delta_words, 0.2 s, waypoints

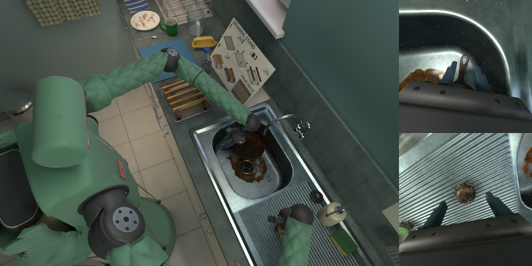R 358 1183 212, 0 100 0, -16 0 99, 91. L 154 1302 677, -48 88 -3, -7 0 100, 40. Base. Camera 2140, 0 87 49, 100 0 0

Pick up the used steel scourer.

R right 0 tipaway 0 L left 1 down 18 tipaway 0 B500500500
